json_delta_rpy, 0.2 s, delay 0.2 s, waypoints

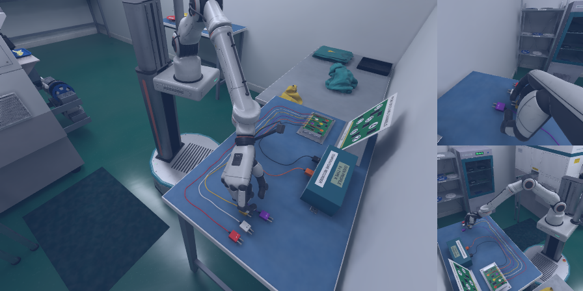R 637 -591 38, 53 -13 -84, -24 -97 -1, 14, tips 24 42 154, 24 92 157, 9 61 105, -14 57 94, -31 55 84. Base. Camera 628 -949 615, -25 67 -70, 92 39 3

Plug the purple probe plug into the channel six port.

{"arm": {"position": {"x": -0.6, "y": -5.9, "z": -6.4}, "rotation": {"roll": -0.3, "pitch": -0.1, "yaw": -0.3}, "thumb": {"thumb_x": 0.3, "thumb_y": 0.3, "thumb_z": -0.2}, "index": {"index_x": -0.1, "index_y": -0.5, "index_z": -0.2}, "middle": {"middle_x": -0.1, "middle_y": 0.3, "middle_z": 0.5}, "ring": {"ring_x": 0.5, "ring_y": 0.9, "ring_z": -0.7}, "little": {"little_x": 0.4, "little_y": 0.1, "little_z": 0.1}}, "base": {"forward": 0.6, "left": -0.1, "turn_left": 0.0}}
